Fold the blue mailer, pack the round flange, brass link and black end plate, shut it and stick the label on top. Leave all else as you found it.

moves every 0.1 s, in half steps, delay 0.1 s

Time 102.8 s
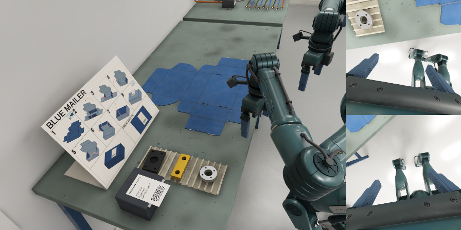C542 R607651446499600500571500571110e646608510 L551655399501600499570500571110e557616327

hold
R500494500 L500494500
R500482500e500482500 L500482500e500482500
R500466500e500464500 L500464500e500464500
R500454500e500454500 L500454500e500456500
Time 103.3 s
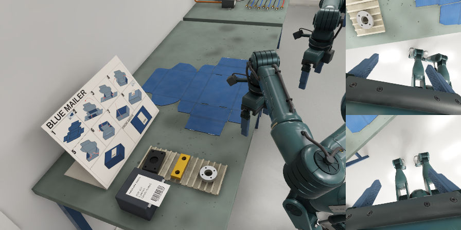C542 R607647446499600500571500571110e646604510 L551651399501600500570500571110e557612327

R500450500e500454500 L500450500e499454501
R500450500e500454500 L500450500e500454500
R500458500e500458500 L500458500e500456500
R500472500e499466501 L500474500e501464499
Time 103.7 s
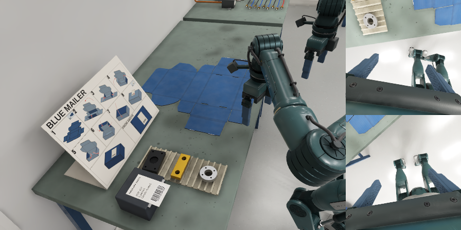C542 R607636446499600500571500571110e646594510 L551640399501600499570500571110e557602327

L500490500
hold
hold
hold
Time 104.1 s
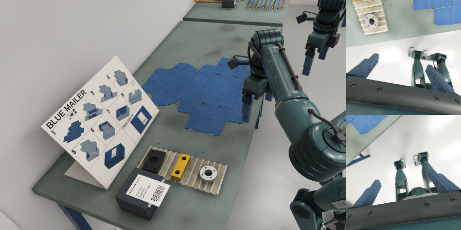C542 R607635446499600500571500571110e646592510 L551639399501600499570500571110e557600327

hold
B501499501
B507496508
B518490521
B531483535
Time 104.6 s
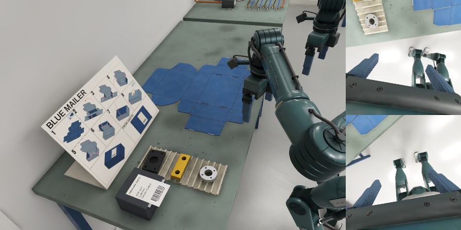C542 R606635447499600500569500572110e642592513 L550639399501600500569500572110e558600327

B542478546
B549474554
B552473558
B552473559
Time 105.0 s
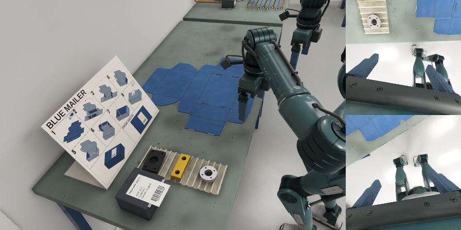C542 R593635458499600500558500581110e618592530 L545639403501600500558500582110e564600333

B549474556
B543477550
B535482539
B523488527
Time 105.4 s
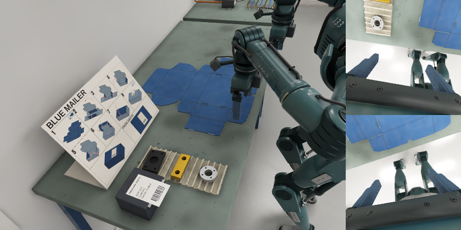C542 R578635468500600500544501590110e592592541 L539639405501600500544500590110e569600339

B511494513
hold
hold
hold
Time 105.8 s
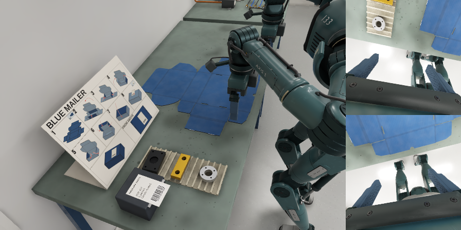C542 R574635469500600500541500591110e588592543 L538639405501600500541500591110e570600340

hold
hold
hold
hold
R501500499499500499500
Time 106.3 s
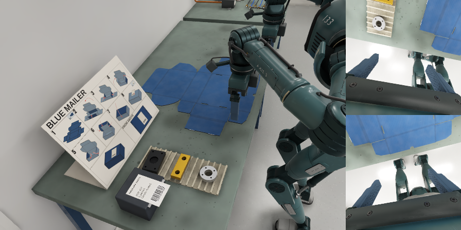C542 R574635469500600500541500591110e588592543 L538639405501600500541500591110e570600340

R505502494496502496500
R509504487491506492500e502502504
R513506480487508488500e503500508
R516504474481510485500e505502513
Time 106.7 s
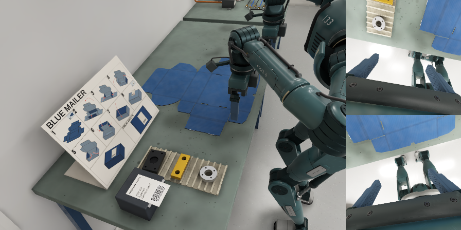C542 R576636466505600493544504590110e589592543 L538639405501600500541500591110e570600340

R520502469477514481500e505506513
R522500464473518476500e505508513
R524494456469520472500e505508513
R522486449466526469500e505512515
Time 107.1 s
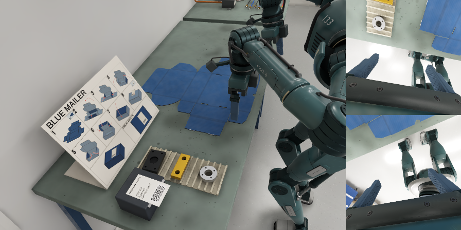C542 R581635458520594472557513581110e590594546 L538639405501600500541500591110e570600340

R516478447463532463500e506512517
R509470446460536461500e508512518
R497460443460540458500e509512522
R482450446458548454500e511514524
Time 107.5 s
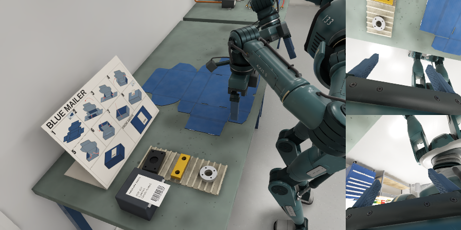C542 R583629446532573439580514558110e591596550 L538639405501600500541500591110e570600340

R464444451457554450500e512516525
R442440460457558447500e512518525
R418440474456564444500e512518522
R396446492458570442500e515516525
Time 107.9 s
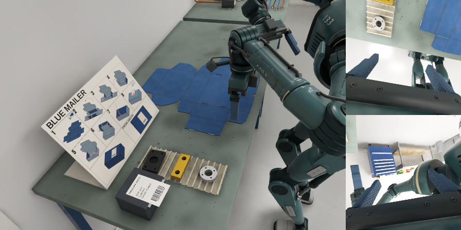C542 R570616437519536409598489516110e594599555 L538639405501600500541500591110e570600340

R376458511461574439500e515520525
R360476535463576437500e517522526
R348498562465580435500e517520523
R347524587467584432500e520520526
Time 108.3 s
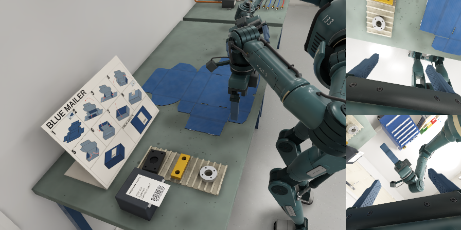C542 R536611448466507406572437469110e598603560 L538639405501600500541500591110e570600340

R355552611471586430500
R369572632471586430500e521516525
R387578641467584426500e515518516
R411570636458582424500e512520514
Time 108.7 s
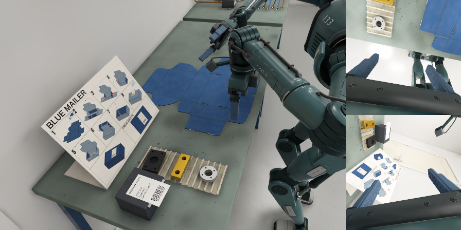C542 R511624473425517436512408462110e602607565 L538639405501600500541500591110e570600340

R436558620451578426500e506516508 Le501496499
R461556605449572429500e503514506
R484564594449568429500e502514504
R505566586453566430500e503516503
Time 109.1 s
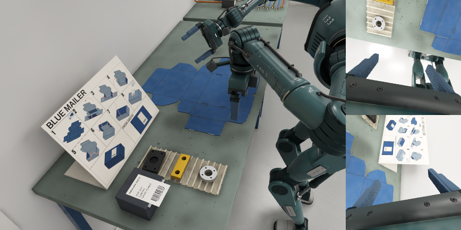C542 R502637497416545469450414511110e603610566 L538639405501600500541500591110e570600340

R525574582460562431500e507518507
R545574579469554436500e513518512
R557572571476546440500e518526513
R565562562482538443500e516524512
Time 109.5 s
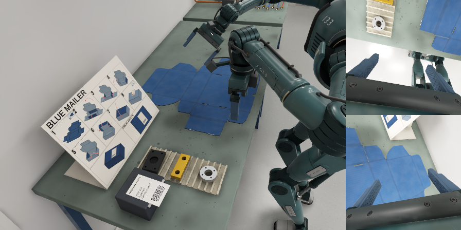C542 R511653515437576485431454556110e606615569 L538639405501600500541500591110e570599340

R569554549483530447500e515522511
R570544537484524450500e513520509
R566532528487520455500e516518509
R562524521488516462500e515518508
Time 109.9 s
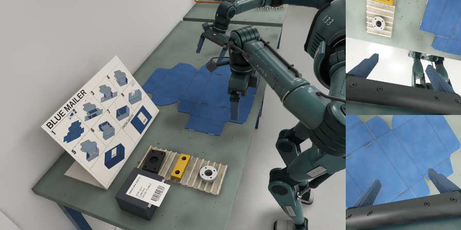C542 R526663523466593483433489573110e609620571 L538639405501600500541500591110e570599340

R555518517490512466500e509512505
R546512512492508471500e507510504
R536508508492506476500
R527504506494504483500
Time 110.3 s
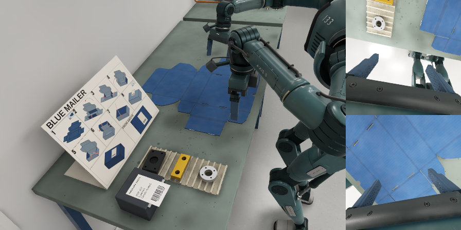C542 R537666526486596478438509578110e612622572 L538639405501600500541500591110e570600340

R517502505497502492500
R507500501
hold
hold
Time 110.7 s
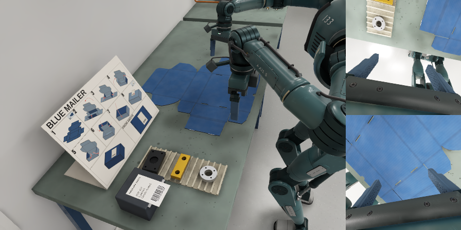C542 R539667526489597476439513578110e612622573 L538639405501600500541500591110e570600340

hold
R499502499500500500460 L502502504500502500485
R495508493499496501500 L508516529500516500500
R494514486496490504500 L515530557499530501500e467472527
R492516485493488507500 L519534569499536501500
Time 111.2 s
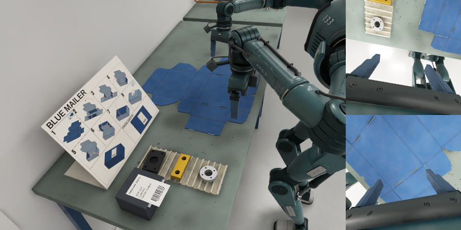C542 R539668525489596475437513577091e612623572 L540641410501600500548500588095e567596343

R492516485495490509500 L520534570501538501500
R494516483496490507500 L520534567501538501500
R494516483496488507500 L519536569500536503500
R492518485495488509500 L519536571500536503500
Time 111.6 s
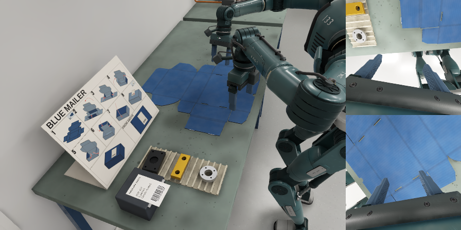C542 R537671521486595471430512571070e612626571 L544649424499600499571501571095e557588353

R491516483493488507500 L520534570501538501500e455468567
R494516483495488506500 L520534570501538501500e456472571
R494516483496490507500 L519536569501536501500e458480575
R494518483496490507500 L520536570501536501500
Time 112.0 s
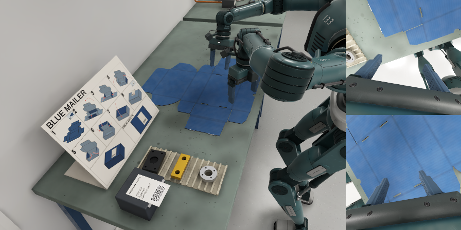C542 R535675518484593466424510564070e612629570 L549657440498600499588502548095e547582370

R492516482495488509500 L519534569500538503500
R491516483495488509500 L519534569500538503500
R492516485496490507500 L519534569501536501500
R492516485495490506500 L521534568501536501500
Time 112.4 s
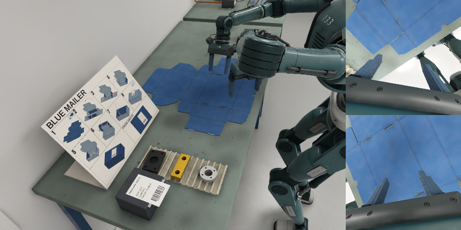C542 R533679514481590461418507557070e611633569 L553665455496600499598504522095e539583389

R492516485495488506500 L521534568501536501500e483510587
R492516482495488509500 L519534569500536503500
R492516482495490509500 L520536567499536501500
R492516485496490507500 L520540561500538500500
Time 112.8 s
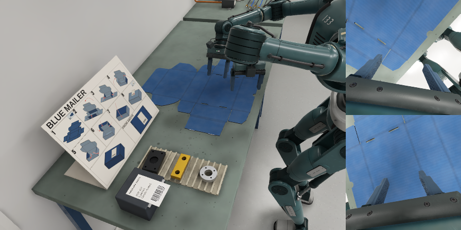C542 R532682511480587456413504549070e611636567 L558672470495600500600505494095e536586408

R492516485496488507500 L519546556501536501500
R492516482495488506500 L519554547500536503500
R494514483495490506500 L517558537500534503500e503532557
R497510492497494506500 L509538522501522501500
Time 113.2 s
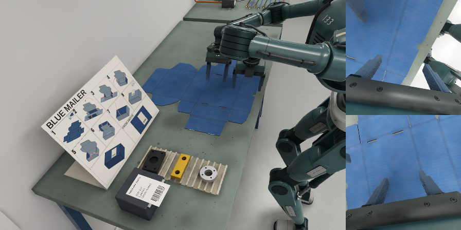C542 R530686507479585451409501541070e610639565 L562683481494600501594506466095e536594422

hold
hold
hold
R491514486 L496520496
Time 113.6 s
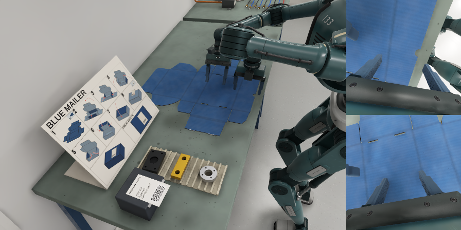C542 R529687506479584450408500539070e610639565 L563687483494600502592506460095e536595423

R485528475 L491540492
R489538479499500499500 L490542493
R497536494 L490532499
R503526500 L482516508
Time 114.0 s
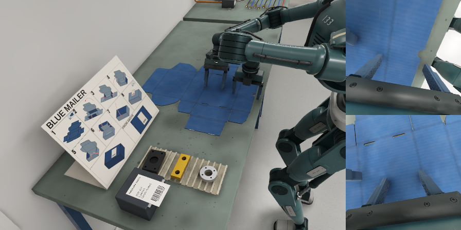C542 R527691503478583449408500540070e608642561 L561694482494600502592506460095e535600424

L471504511
L471498511
L486490506
L486476506
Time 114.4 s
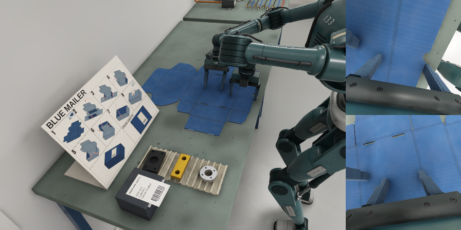C542 R527691503478583449408500540070e608642561 L559694483496600501592504460096e535600423

L486464506
R506526500 L482458508e504468493
L478456509
L476460511
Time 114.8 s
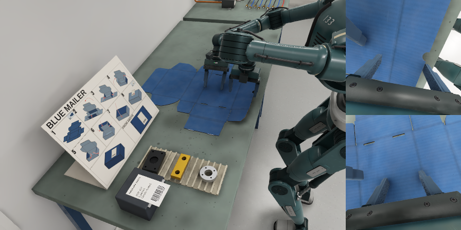C542 R527691503478583449408500540070e608642561 L556687484494600502592506460095e536595421

L482470505
L505508477506500497500
L528546452510500495500
L524562462508500497500
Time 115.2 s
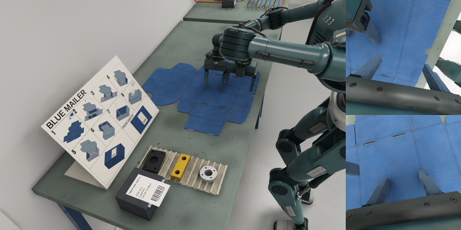C542 R527691503477583449408500540070e608642561 L556685481496600505592506461095e535596415

L508556488e496528504
L490530505
L481504509
L479482508
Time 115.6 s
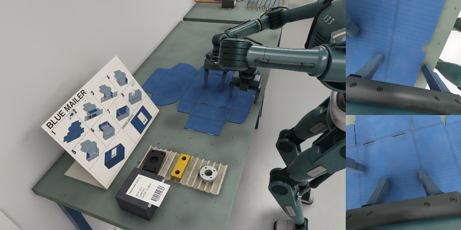C542 R527691503477583449408500540070e608642561 L557694478496600508592506461095e534599416

L480468507
L478460509
L482460508
L475458510501500499500
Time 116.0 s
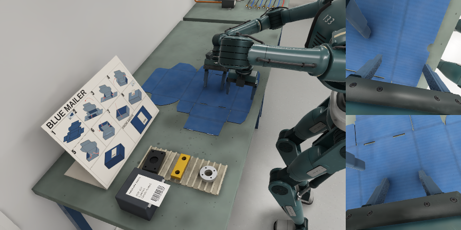C542 R527691503477583449408500540070e608642561 L554687480497600507592506461095e534595413

L468460511504500498481
L468468511506500497500
L471476511506500497466
L469486513506500497500
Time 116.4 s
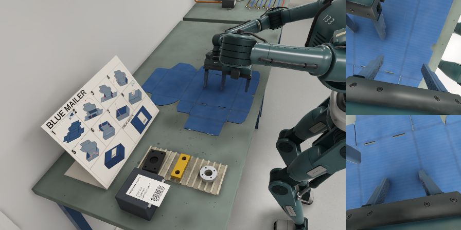C542 R527691503477583449408500540070e608642561 L548679482498599511592506461079e534593409

L469496513506500497465e500502492
L474506511506500497500e500504497
L475512510506500497474
L475520510506500497500
